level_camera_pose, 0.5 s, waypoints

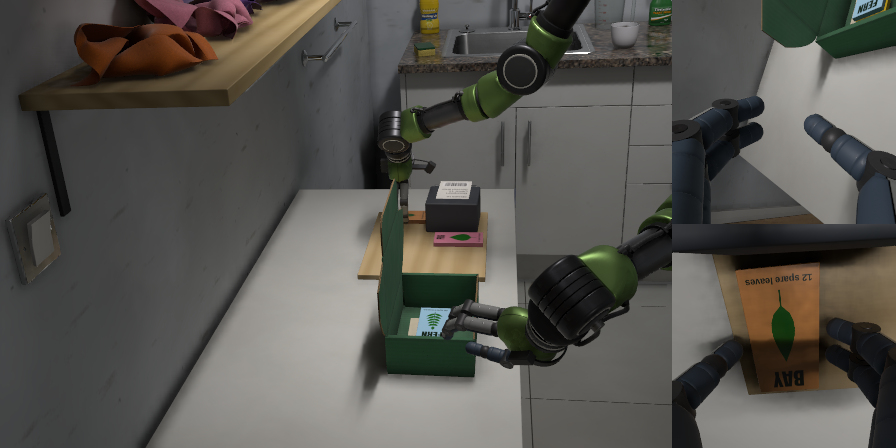R 103 787 1841, 1 100 0, -18 0 -98, 65, tips 0 -42 146, 12 41 147, -12 40 147. L 134 621 986, -64 39 66, 59 80 10, 31, tips 0 25 145, 12 -24 147, -12 -24 147. Base. Camera 822, -3 40 91, 100 8 0
R526697710501600500482500402065t500500500i500500500m500500500 L533655496436539566559580510031t500500500i500500500m500500500 B500500500

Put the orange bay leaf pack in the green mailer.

R526699710501600500482500402040t500510500i500493500m500493500 L533655497436539566559580511032
